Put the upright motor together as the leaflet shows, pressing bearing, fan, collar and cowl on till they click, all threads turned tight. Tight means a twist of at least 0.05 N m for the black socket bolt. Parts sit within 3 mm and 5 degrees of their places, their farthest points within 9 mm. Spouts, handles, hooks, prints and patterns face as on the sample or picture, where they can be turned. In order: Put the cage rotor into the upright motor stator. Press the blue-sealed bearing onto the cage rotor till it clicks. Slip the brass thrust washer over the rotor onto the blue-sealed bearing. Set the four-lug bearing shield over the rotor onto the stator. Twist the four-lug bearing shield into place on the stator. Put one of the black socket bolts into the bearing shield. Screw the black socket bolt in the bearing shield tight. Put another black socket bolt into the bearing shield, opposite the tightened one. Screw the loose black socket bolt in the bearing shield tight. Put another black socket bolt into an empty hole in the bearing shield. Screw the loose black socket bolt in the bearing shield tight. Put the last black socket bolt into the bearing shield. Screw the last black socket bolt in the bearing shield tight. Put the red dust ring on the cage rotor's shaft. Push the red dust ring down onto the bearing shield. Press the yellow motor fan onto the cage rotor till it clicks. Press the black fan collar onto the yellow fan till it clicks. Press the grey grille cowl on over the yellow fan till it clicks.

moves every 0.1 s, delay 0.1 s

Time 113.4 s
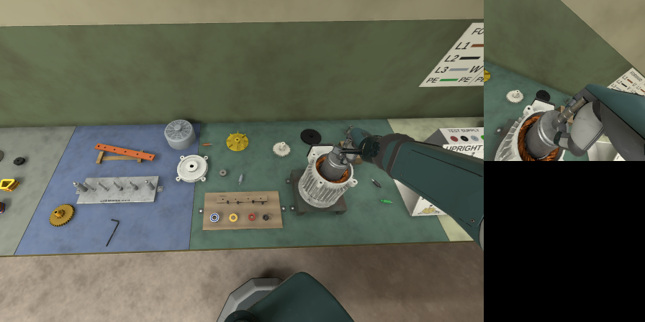C558 R576630336492599509537495593006t515531609i518560611m506545563e555528234 E558558

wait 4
R499492499
hold
hold
hold
R499491499
hold
R499490500
hold
R499489499500500500500
hold
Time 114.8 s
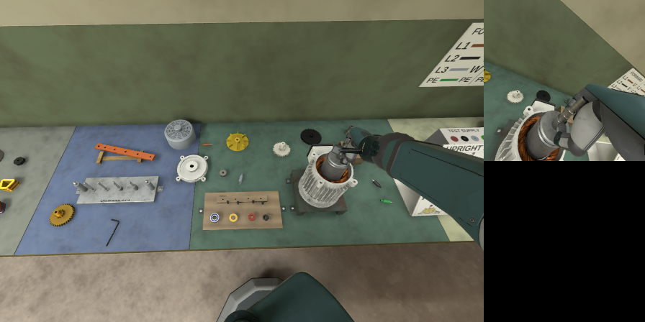C558 R576630337492599509537495593006t515531609i518560611m506545563e555528234 E558558

hold
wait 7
R499491499
R498491499
hold
hold
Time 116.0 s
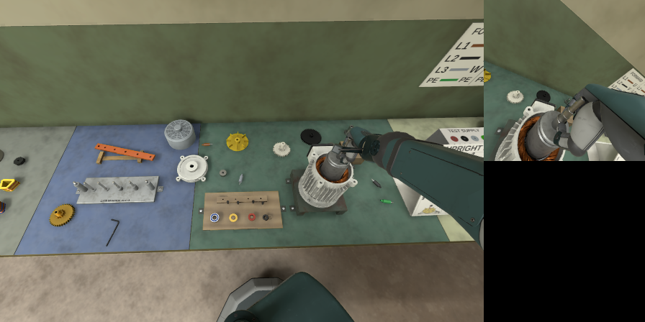C558 R575630337492599509537495593006t515531609i518560611m506545563e555528234 E558558

R497492499
R497492499501500500500
hold
R498492498500500500500
hold
hold
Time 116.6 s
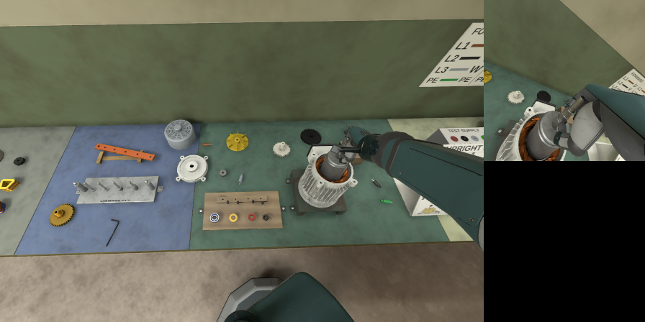C558 R575630337491599509537495593006t515531609i518560611m506545563e555528234 E558558

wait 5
R500492498
R501492497
R502492496
R502492496
R502493496501501501500
R502493496
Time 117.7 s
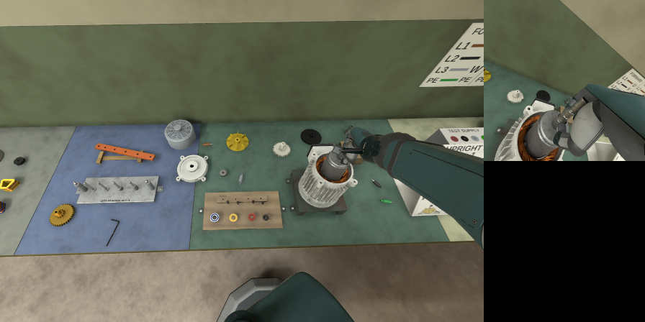C558 R576630336492599509537495593006t516531609i518560611m506545563e555528233 E558558

R502493496500501501500
R502493496
hold
R500493498500500500500
hold
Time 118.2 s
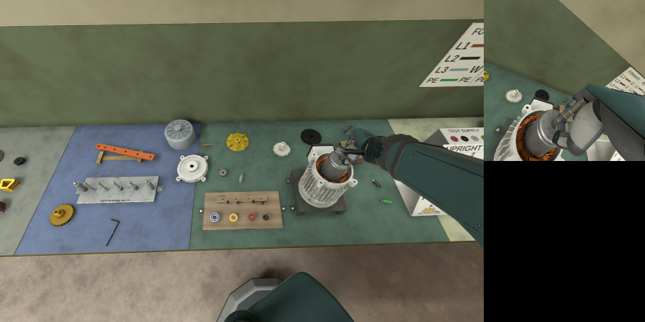C558 R577630335492599509539495592006t517531609i518559611m506545563e555528233 E558558

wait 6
R499493499
hold
R498492500
hold
R498492500
hold
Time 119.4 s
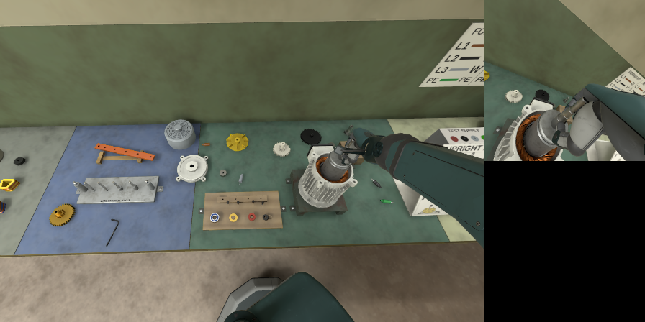C558 R577629336492599509538495592006t517531609i518559611m506545563e555528233 E558558

hold
hold
hold
hold
hold
hold
